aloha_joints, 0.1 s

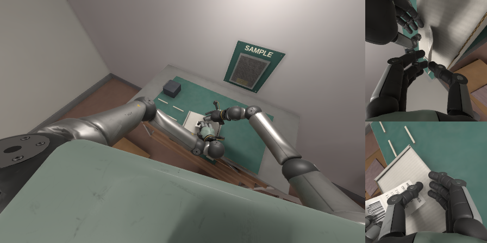R joints 36 23 -48 76 -54 -22 146, 591 -17 117, 24 56 -79, 75 -63 -22, 12, tips 0 -16 145, 23 14 147, 0 14 146, -23 9 145. L joints 56 7 -118 97 36 -108 76, 481 3 166, 73 33 -60, -66 8 -75, 0, tips 0 13 140, 23 -11 147, 0 -2 144, -23 -11 147. Torso joints 915. Base. Head 16 60. Camera 118 18 826, 48 14 -86, 28 -96 0
[0.984, 0.123, -2.064, 1.690, 0.635, -1.893, 1.330, 0.00, 0.000, 0.013, 0.140, 0.023, -0.011, 0.147, 0.000, -0.002, 0.144, -0.023, -0.011, 0.147, 0.629, 0.409, -0.836, 1.325, -0.949, -0.388, 2.552, 0.10, 0.000, -0.016, 0.145, 0.023, 0.014, 0.147, 0.000, 0.014, 0.146, -0.023, 0.009, 0.145, 0.915, 0.000, 0.000, 0.000, 0.282, 1.041]

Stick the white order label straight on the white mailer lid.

[0.984, 0.125, -2.058, 1.690, 0.634, -1.893, 1.324, 0.00, 0.000, 0.011, 0.139, 0.023, -0.011, 0.147, -0.001, 0.000, 0.143, -0.023, -0.011, 0.147, 0.628, 0.407, -0.838, 1.316, -0.942, -0.384, 2.543, 0.10, 0.000, -0.015, 0.145, 0.023, 0.014, 0.147, 0.000, 0.014, 0.146, -0.023, 0.023, 0.149, 0.915, 0.000, 0.000, 0.000, 0.281, 1.040]
